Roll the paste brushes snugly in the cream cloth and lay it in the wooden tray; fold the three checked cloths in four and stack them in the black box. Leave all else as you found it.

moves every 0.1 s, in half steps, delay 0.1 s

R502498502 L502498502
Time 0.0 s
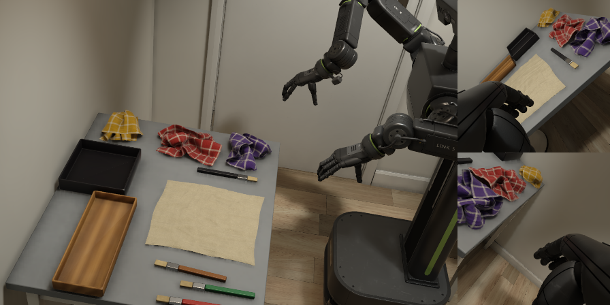C538 R583746638500600500401500513080t513490603i518589604m503590605r489590602l476588586e628676703 L596730528500600500599500487080t513510603i518411604m503410605r489410602l476412586e692685506

R502496502 L502496502
R502488502e500490500 L502488502e498490500
R502478500e498480498 L502476502e500478500
R502464500e498466498 L504464500e500464500
R502452500e498454500 L504452500e500454500
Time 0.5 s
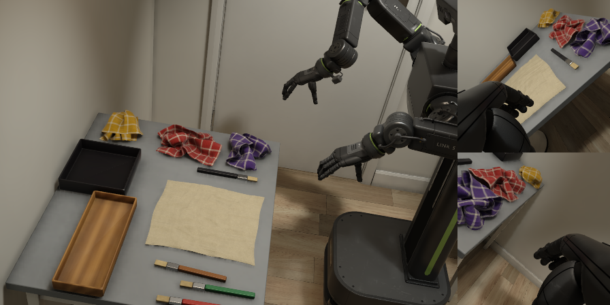C538 R583745638500600500401500513080t513490603i518589604m503590605r489590602l476588586e629675703 L596728529500600501599500487080t513510603i518411604m503410605r489410602l476412586e692684506

R502440502e500444500 L502440500e498448500
R502432502e502440500 L502432502e498444500
R502432502e502440500 L502430502e498444500
R502436502e502442500 L502434502e498444500
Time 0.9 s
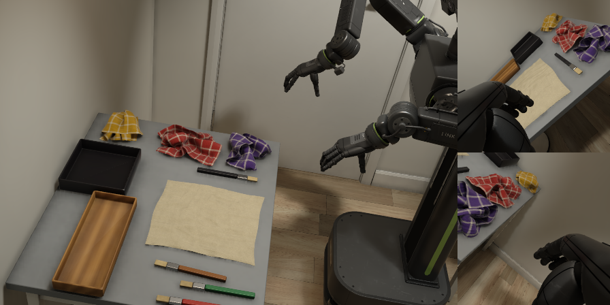C538 R583737638500600500401500513080t513490603i518589604m503590605r489590602l476588586e629667703 L596720528500600501599500487080t513510603i518411604m503410605r489410602l476412586e692676506

R504444502e500446500 L502442502e498446500
R504448502e498448500 L502446502e498448500
R504446502e498448500 L502446502e498448500
R502446502e498446500 L502446502e500446500
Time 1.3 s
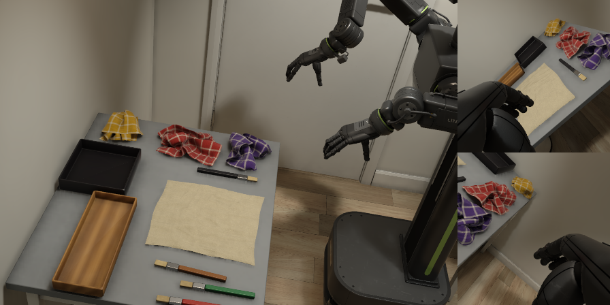C538 R583727638500600500401500513080t513490603i518589604m503590605r489590602l476588586e629658703 L596711528500600501599500487080t513510603i518411604m503410605r489410602l476412586e692668506

R502442502e500444498 L504442502e500446500
R502444502e498446498 L504444500e500446500
R502446500e498446498 L504444500e498446500
R502444500e498446498 L502442500e498446500
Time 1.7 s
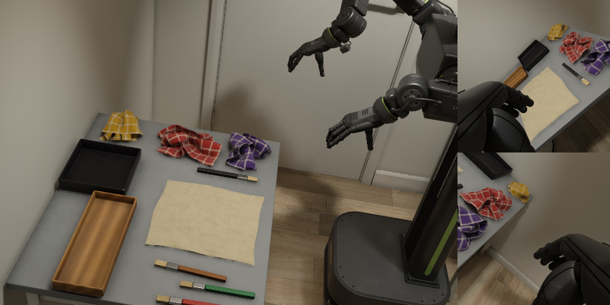C538 R583719638500600500401500513080t513490603i518589604m503590605r489590602l476588586e629649703 L596702529500600501599500487080t513510603i518411604m503410605r489410602l476412586e692659506

R502446500e498446498 L502444502e498446500
R502446502e498446500 L502446502e498446500
R504446502e498446500 L502446502e498446500
R504444502e498446500 L502444502e498446500
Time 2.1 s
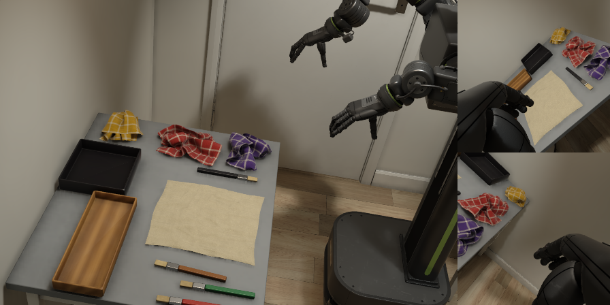C538 R583710638500600500401500513080t513490603i518589604m503590605r489590602l476588586e629641703 L596693528500600501599500487080t513510603i518411604m503410605r489410602l476412586e692650506

R504442502e500446500 L504442502e498446500
R502444502e498446500 L504444502e498446500
R502444502e498444500 L504442502e498444500
R502442502e498444498 L502442502e498442500
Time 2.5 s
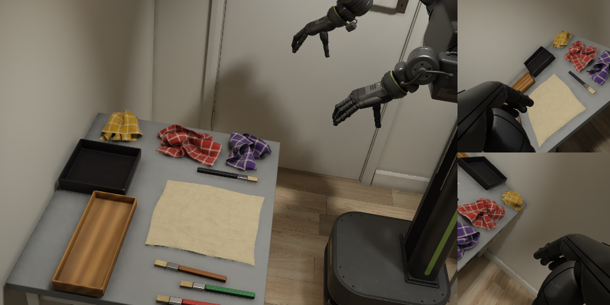C538 R583701638500600500401500513080t513490603i518589604m503590605r489590602l476588586e629632703 L596685528500600501599500487080t513510603i518411604m503410605r489410602l476412586e692642506

R502442502e498444498 L502442502e498444500
R502448502e498446498 L502448502e498444500
R502456502e494450497 L504456502e498446500
R504470502e494464497 L504468502e498460500
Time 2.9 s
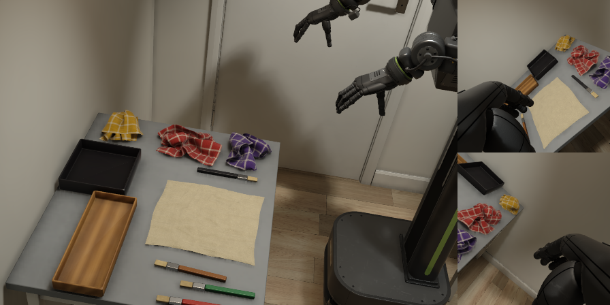C538 R583693638500600500401500513080t513490603i518589604m503590605r489590602l476588586e629623703 L596676528500600501599500487080t513510603i518411604m503410605r489410602l476412586e692633506

hold
hold
hold
hold
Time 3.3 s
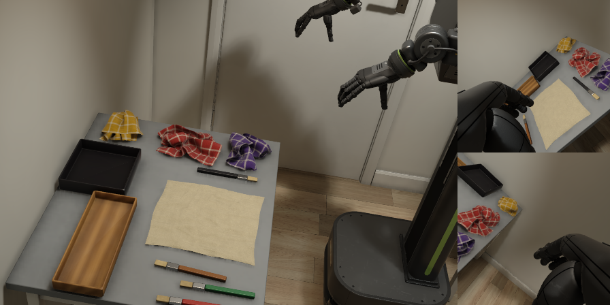C538 R583689638500600500401500513080t513490603i518589604m503590605r489590602l476588586e628619703 L596673528500600501599500487080t513510603i518411604m503410605r489410602l476412586e692628506

hold
B502504500
B505510500
R500498498 B509518500
B513525500
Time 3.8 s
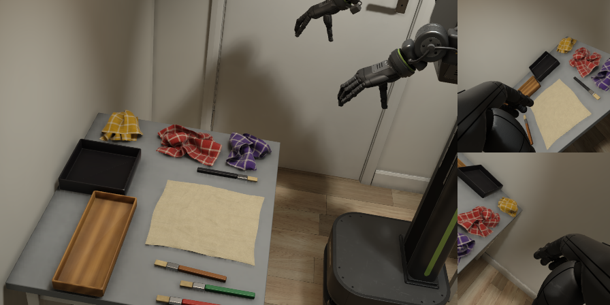C538 R582689637500600500401500513080t513490603i518589604m503590605r489590602l476588586e627619701 L596672528500600500599500487080t513510603i518411604m503410605r489410602l476412586e691628504

B517531500
B520537500
B522542499
B525547499
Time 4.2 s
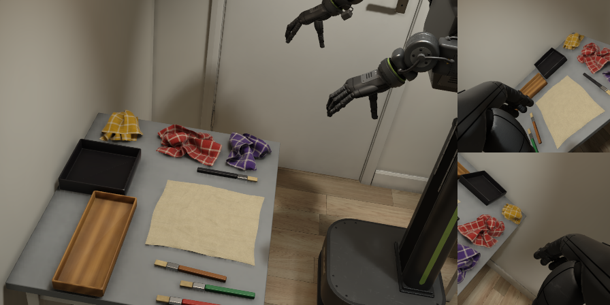C538 R574689624500600500401500513080t513490603i518589604m503590605r489590602l476588586e619619689 L587672515500600500599500487080t513510603i518411604m503410605r489410602l476412586e682628492

B527552500
B529556500
B530558500
B532560500
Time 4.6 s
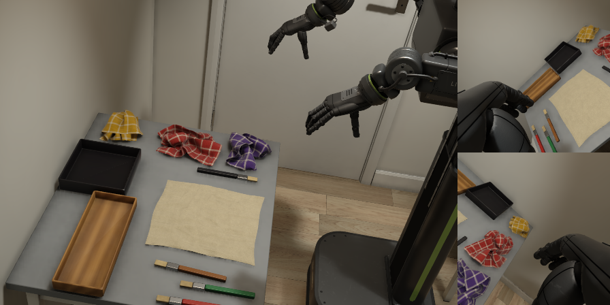C538 R560689605500600500401500513080t513490603i518589604m503590605r489590602l476588586e605619669 L573672496500600500599500487080t513510603i518411604m503410605r489410602l476412586e668628472

B533562500
B533563499
B533563499
B532562499
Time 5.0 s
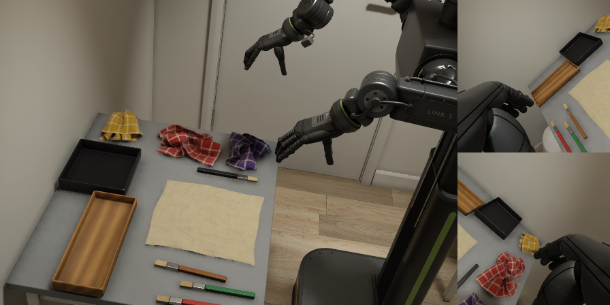C538 R542689580500600500401500513080t513490603i518589604m503590605r489590602l476588586e588619645 L555672471500600501599500487080t513510603i518411604m503410605r489410602l476412586e651628448

B531560500
B530557500
B529554500
B527550500
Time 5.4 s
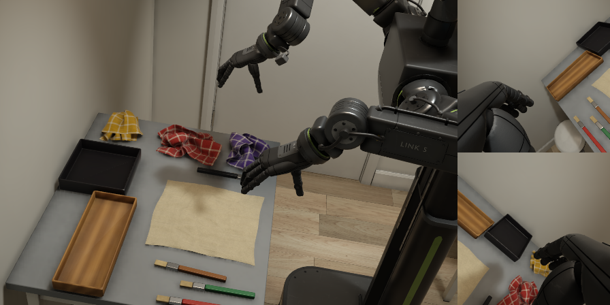C538 R525689556500600500401500513080t513490603i518589604m503590605r489590602l476588586e571619622 L538672447500600501599500487080t513510603i518411604m503410605r489410602l476412586e634628424

B524546500
B521540499
B518534499
B515528500
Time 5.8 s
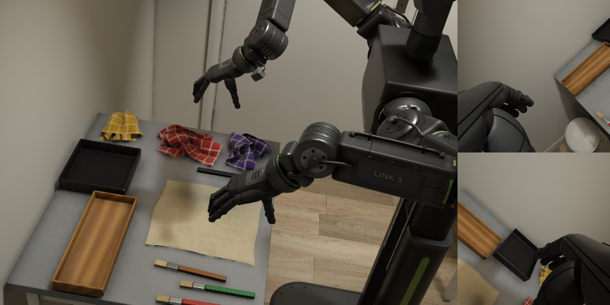C538 R512689538500600500401500513080t513490603i518589604m503590605r489590602l476588586e558619604 L525673429500600501599500487080t513510603i518411604m503410605r489410602l476412586e621628406

B511522500
B508515500
B504508500
hold
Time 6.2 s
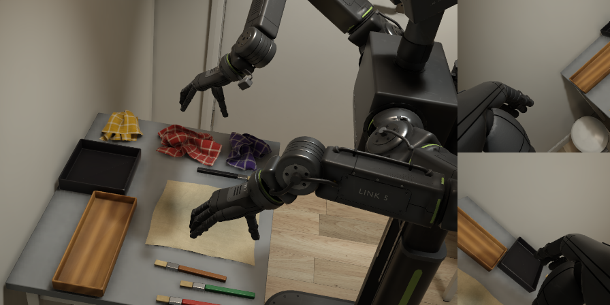C538 R506689529500600500401500513080t513490603i518589604m503590605r489590602l476588586e552619595 L518672420500600501599500487080t513510603i518411604m503410605r489410602l476412586e614628397

hold
hold
hold
hold
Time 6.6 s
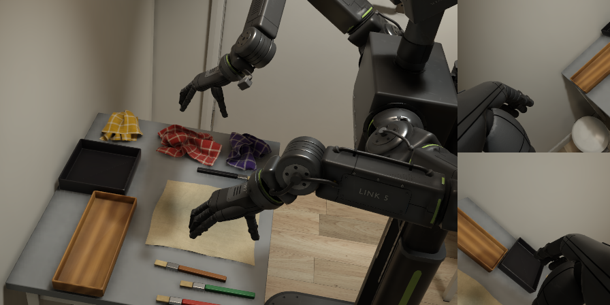C538 R506689529500600500401500513080t513490603i518589604m503590605r489590602l476588586e551619594 L519672420500600500599500487080t513510603i518411604m503410605r489410602l476412586e614628396

hold
hold
R504500504e496496500 Le498492500
Re494492497 Le498484500
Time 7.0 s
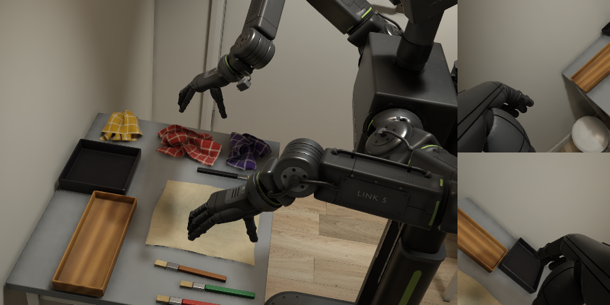C538 R505689528500600500401500513080t513490603i518589604m503590605r489590602l476588586e551619594 L518672419500600501599500487080t513510603i518411604m503410605r489410602l476412586e614628396

Re490488495 L504500502e496476498
Re488484495 Le496470498
Re485480492 Le494464497
Re485478492 Le494458497
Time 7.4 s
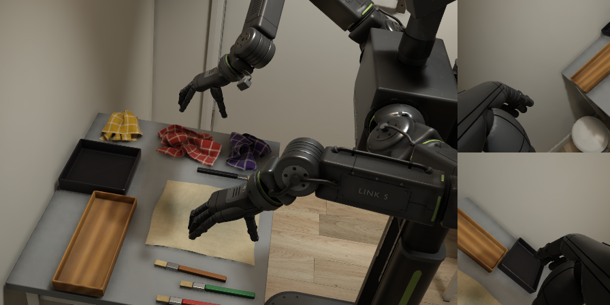C538 R505689529500600500401500513080t513490603i518589604m503590605r489590602l476588586e550617593 L518672419500600501599500487080t513510603i518411604m503410605r489410602l476412586e614625396

R504500502e483476492 Le492454497
Re481476490 Le490450497
Re481474490 Le488448497
Re481476490 Le486448495
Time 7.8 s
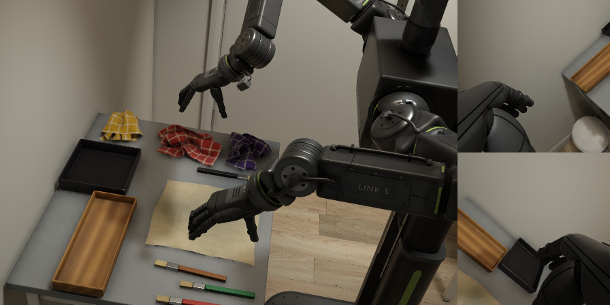C538 R505689529500600500401500513080t513490603i518589604m503590605r489590602l476588586e548613592 L518672419500600501599500487080t513510603i518411604m503410605r489410602l476412586e613618396

Re481476490 Le484448494
Re481476488 Le482450494
Re483476488 Le482450494
R504498502e485480490 Le482456494
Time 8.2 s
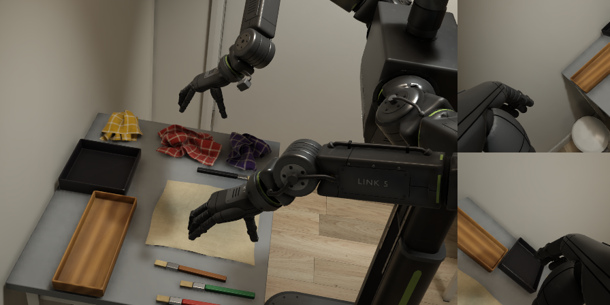C538 R505689528500600500401500513080t513490603i518589604m503590605r489590602l476588586e545609591 L518673419500600501599500487080t513510603i518411604m503410605r489410602l476412586e611609395

Re487482491 L504496502e482462494
Re489486493 Le484468494
Re491488493 Le486476495
R502498502e492490495 Le488482495
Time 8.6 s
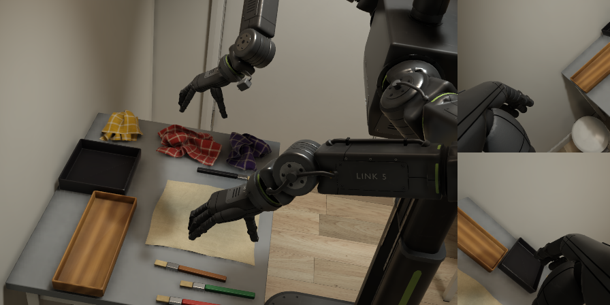C538 R506689529500600500401500513080t513490603i518589604m503590605r489590602l476588586e543606589 L518672419500600501599500487080t513510603i518411604m503410605r489410602l476412586e608603394

R502496502 L502496502
hold
hold
hold
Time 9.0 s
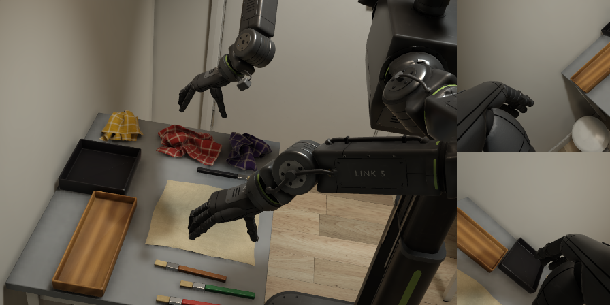C538 R505689529500600500401500513080t513490603i518589604m503590605r489590602l476588586e542605589 L518672419500600501599500487080t513510603i518411604m503410605r489410602l476412586e607600394

hold
R506500501498502498500
R512508499495504491500
R522516496490508483500
R535526493485512472500e497516508
R547532489477518464500e497520510
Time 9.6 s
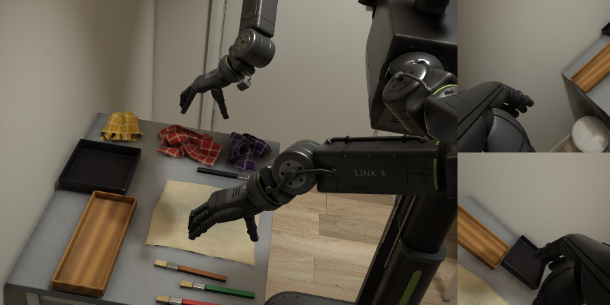C538 R507690528504600498401504515080t513490603i518589604m503590605r489590602l476588586e542606589 L518672419500600501599500487080t513510603i518411604m503410605r489410602l476412586e607600394

R560536480471524453500e497526514
R571538471463530444500e496534518
R578532460456536435500e498542524
R582522448449542427500e499548528
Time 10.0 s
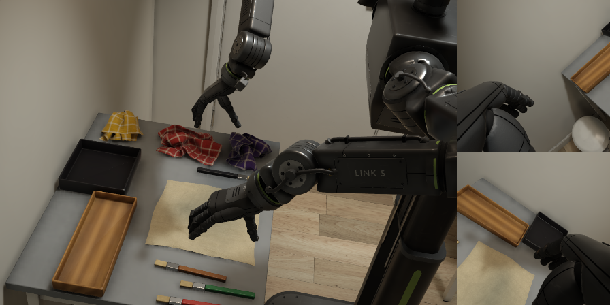C538 R514695525522596485406525523080t513490603i518589604m503590605r489590602l476588586e541609591 L518672419500600501599500487080t513510603i518411604m503410605r489410602l476412586e607600394

R579508433439550422500e501554530
R570490423434560417500e503560532
R553472415428570412500e505562531
R527454414425582410500e509570535
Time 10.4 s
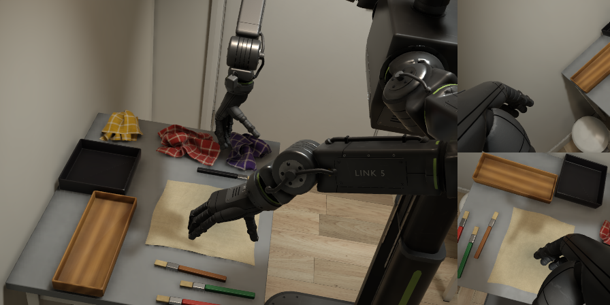C538 R529698514551568447435571529080t513490603i518589604m503590605r489590602l476588586e541617595 L518672419500600501599500487080t513510603i518411604m503410605r489410602l476412586e607600394

R492442421423592408500e512572537
R454436437425604408500e516576538
R416442459427612406500e522578540
R380458490433622405500e526580541
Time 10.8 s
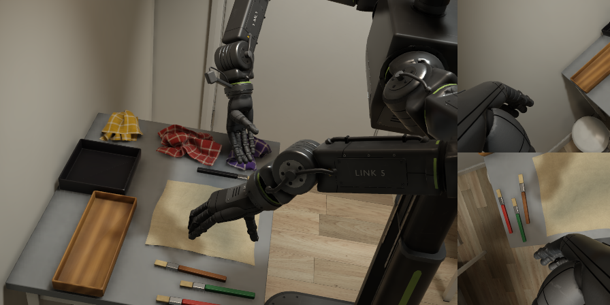C538 R530688499536515408489599511080t513490603i518589604m503590605r489590602l476588586e543627601 L518672419500600501599500487080t513510603i518411604m503410605r489410602l476412586e607600394

R355482526441628402500e530580539
R343518565452632399500e536576542
R347556601460634396500e540576540
R364596631469632392500e543576536
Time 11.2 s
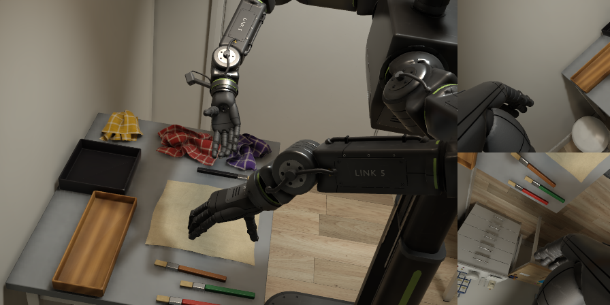C538 R511682498478481404531592475080t513490603i518589604m503590605r489590602l476588586e547639607 L518672419500600501599500487080t513510603i518411604m503410605r489410602l476412586e607600394

R396630652477626387500
R435658664483618384500
R477672667488610382500e551560533
R520678665490602382500e551556531
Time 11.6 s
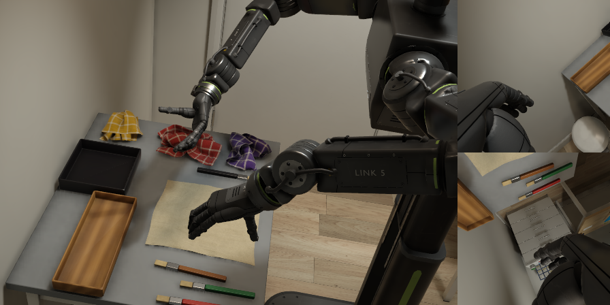C538 R486700522412508453543556429080t513490603i518589604m503590605r489590602l476588586e553650613 L518672419500600501599500487080t513510603i518411604m503410605r489410602l476412586e607600394

R559672659492592383500e557554534
R590660648489582386500e561548534
R610640630487572392500e561542534
R622618609484564400500e559534532
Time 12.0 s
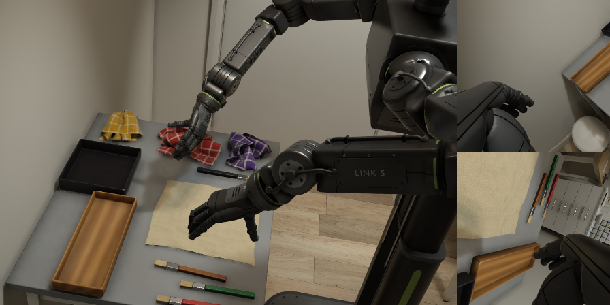C538 R489726546417556493528531409080t513490603i518589604m503590605r489590602l476588586e562658618 L518672419500600501599500487080t513510603i518411604m503410605r489410602l476412586e607600394

R624594587481554408500e554528527
R618570568480546418500e550522525
R607550551479540430500
R593534537480532440500
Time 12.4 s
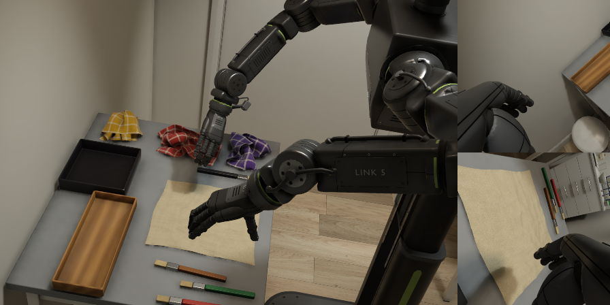C538 R511748565464593509505511401080t513490603i518589604m503590605r489590602l476588586e571663623 L518672419500600501599500487080t513510603i518411604m503410605r489410602l476412586e607600394

R576522528483526452500
R558514520486520462500
R541508514490514475500
R525504507493508485500
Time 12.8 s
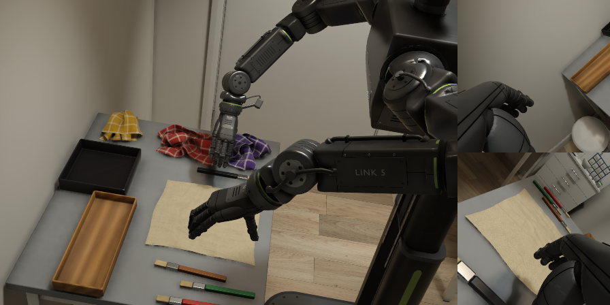C538 R525753570493600503491502400080t513490603i518589604m503590605r489590602l476588586e577665626 L518672419500600501599500487080t513510603i518411604m503410605r489410602l476412586e607600394

hold
hold
hold
hold
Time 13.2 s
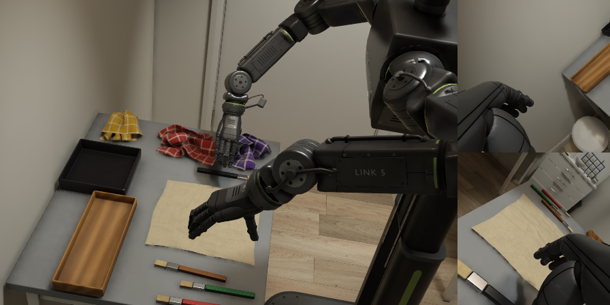C538 R528753570500600500487500401080t513490603i518589604m503590605r489590602l476588586e578666626 L518672419500600501599500487080t513510603i518411604m503410605r489410602l476412586e607600394

hold
hold
R504498502
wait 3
L500522520500514500500r500502500l500501501
L496548538500528500500t500493502i500503501m500502500r500504500l500503501
L493568552500540500500t500498501i500502501r500502500l500501501
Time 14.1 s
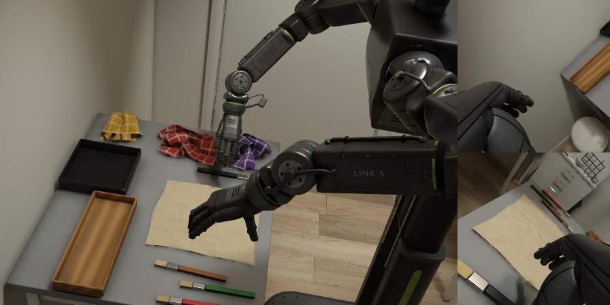C538 R529753570500600500487500401080t513490603i518589604m503590605r489590602l476588586e579666627 L518674421500600501599500483080t513510603i518411604m503411605r489411602l476413586e607600394

L490574557500544500500t500494501i500503501m500502500r500504500l500502501
L490576559500546500500t500482503i500510503m500507501
L492578560500546500500t500497500i500504500m500505500r500504500
L494578560500546502500t500501499i500501499m500504500
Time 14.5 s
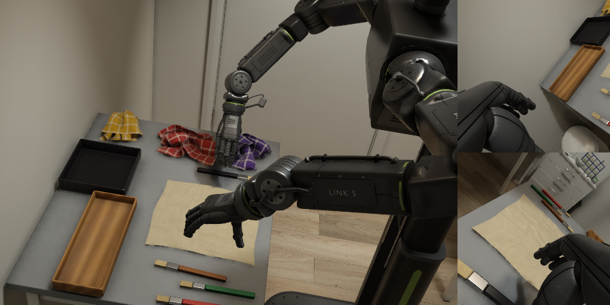C538 R528753570500600500487500401080t513490603i518589604m503590605r489590602l476588586e579666627 L516686429500600500592500461068t513498606i518419607m503416606r490416602l476415587e599608391

L494576560500546502500t500505498i500497498m500503499r500503500
L492576561500546500500
L492576560500546500500t500499499i500496498m500504500r500504500l500502501
L492578560500544500500t500498499i500496498l500505503
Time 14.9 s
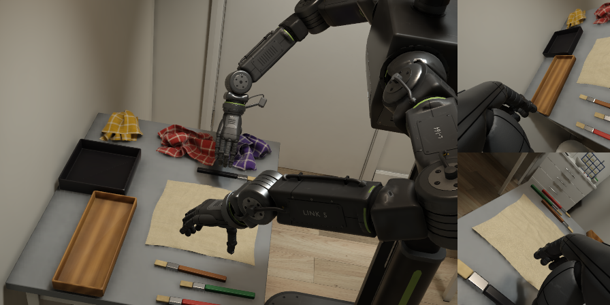C538 R529753570500600500487500401080t513490603i518589604m503590605r489590602l476588586e579666627 L515698439500600500579500439068t513502605i517421607m503420605r490419602l476416588e590618389

L492578560502546500500t500492501i500496499m500503500r500503500l500497498
L492576561502546500500t500498500i500494498m500502500r500502500l500497499
L492576561500546500500t500497500i500500498m500504500r500504500l500501501
L492576561500546502500i500505498l500506503
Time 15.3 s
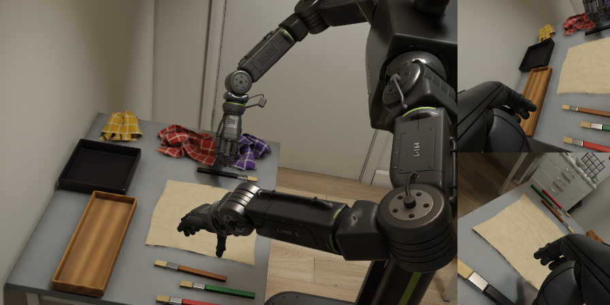C538 R529753570500600500487500401080t513490603i518589604m503590605r489590602l476588586e579666627 L513711448501600500562500421063t513497605i517419607m504423605r490423602l476415587e581632391

L492576561500546502500t500497500i500506499m500504500r500504500l501507503
L492576560500546502500t500496500i500499500m500502500l501507503
L492576560500546500500t500485499i500503501m500505500r500503500l500507502
L492576560500546500500t500499500i500502500m500502500l500505501
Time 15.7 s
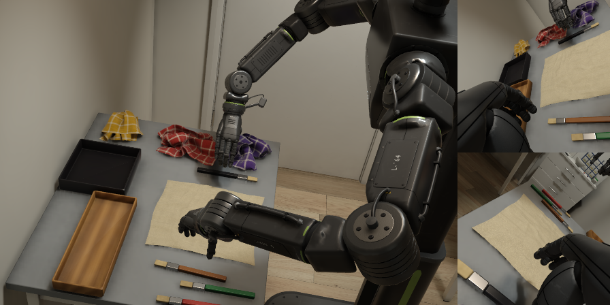C538 R529753570500600500487500401080t513490603i518589604m503590605r489590602l476588586e579666627 L511723457500600500540500408055t513493605i517423606m504427605r490427602l477424591e574646395

L492576560500546500500t500499500i500505499m500504500r500504500l500505500
L492576560500546502500t500499500i500499500m500501500r500503500l500502500e450572561
L492576560500546502500t501488499i500501501m500503500e449568567
L492576561500546502500t500499500i500502500r500502500l500501500e448564573
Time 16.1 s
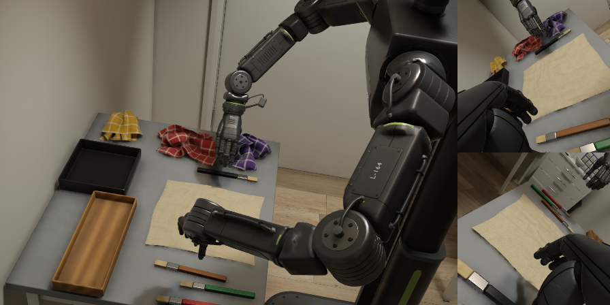C538 R529753571500600500487500401080t513490603i518589604m503590605r489590602l476588586e579666627 L509736466501600500516500401046t513488604i517426606m504431605r490431602l477430592e566659403

L492576561500546500500t499500500i500508499m500505500r500504500l500504500
L490576559500544500500t499503500r500504500
L492572558500542500500t500495500i500499500m500502500
L496552542500532502500t501485497i500502500m500503499
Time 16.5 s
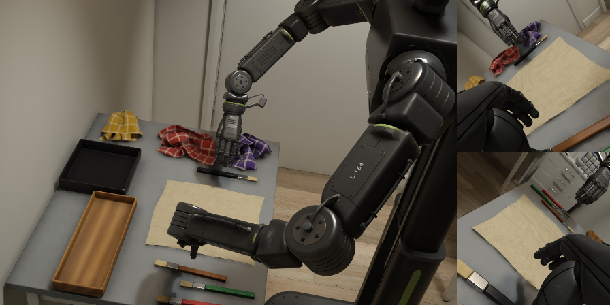C538 R529753571500600500487500401080t513490603i518589604m503590605r489590602l476588586e579666627 L507748476501600500491500400038t512485604i517433605m504436605r490435602l477433592e558669415

Lt501500500i500501500m500501500
Lt500506501i500505500m500499500
L502502502m500499500
Lm500499500
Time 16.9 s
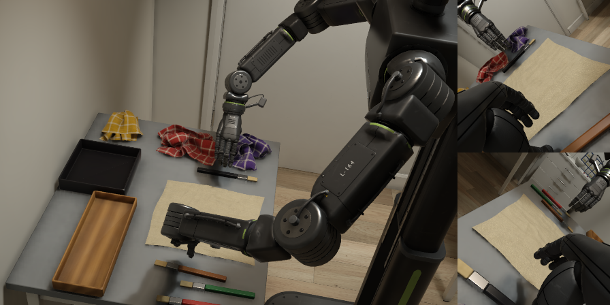C538 R529753571500600500487500401080t513490603i518589604m503590605r489590602l476588586e579666627 L507753480500600500480500402035t513483604i517435605m504436605r490435602l477433592e555674423

hold
R502500500t500502501i500498501m500497500r500497500l500498501 L502500500t500500499m500501501r500501500l500501500
R504506498t500505501i500495501m500495500r500495500l500497502 L502506498
R508514499t500507501i500493501m500493500r500493500l500495503 L500514496t500499500i501501500m500501500r500501500l500501500
R510520497t500507500i500495500l500494503 L500520496r500501500l500501500
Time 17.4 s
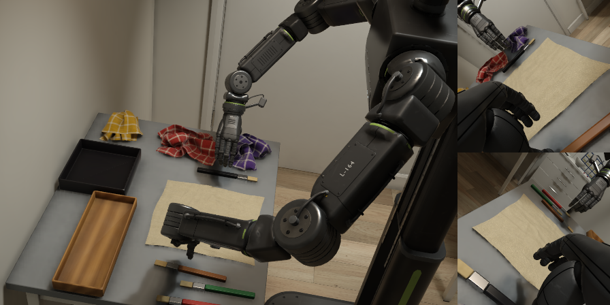C538 R529753571500600500487500401080t513492604i518586605m503587605r490587602l476586587e579666627 L507753480500600500480500402036t513485604i517436605m504436606r490436602l477434592e555674424

R510522497t500508500i500493500m500493500r500494500l500496502 L500522496t500499501i500502500m500501500r500502500l500502500
R508522497t500505500i500495500m500490500r500495500l501494503 L500520498t500496500i500503500m500502500
R508522497t500507500i500493500m500493500r500493500 L500520498t500498500i500501500
R508520497t500506500i500490500m500491500r500490500l500491502 L500520498
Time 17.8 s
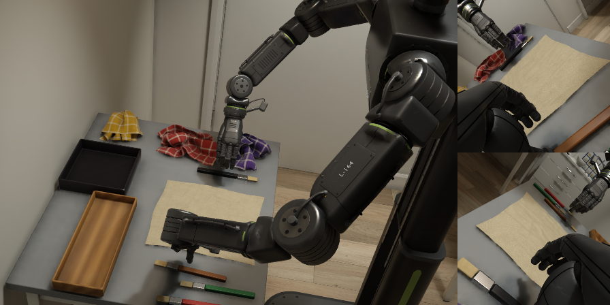C538 R530757570500600500487500401064t513501604i518578605m503578605r490579602l476580590e579668625 L507757479500600500480500402033t513483605i518438605m504438605r490438602l477436592e555676426

R508520499t500507500i500488500m500493500r500488500l500490501 L500520496i500501500r500501500l500501500
R506518499t500511500i500489500m500489500r500488500l500489500 L500520498i500501500
R506518499t500505500i500499500m500499500r500494500l500495500 L500520500
R504518498t501518498i500493499m500496499r500496500l500497500 L502518500
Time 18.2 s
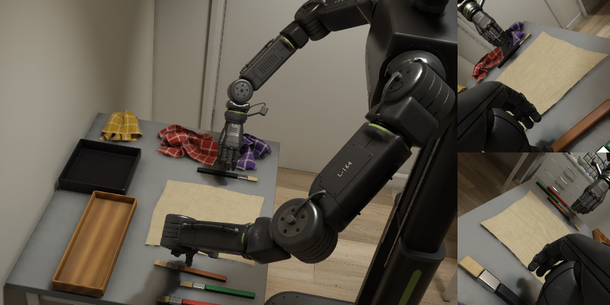C538 R531760570500600500487500401044t513510604i518565605m503567605r490566602l477567592e579670624 L506760479500600500480500402030t513482605i518439605m504439605r490438602l476437592e554677428

R502518498t500502500i500497500m500496500l500498500 L502518500
R502516498t500501500i500498500m500499500 L502518500
R502516500t501512497i500492498m500495499 L502516500
R502514500t500499500i500501500m500498500 L502516498
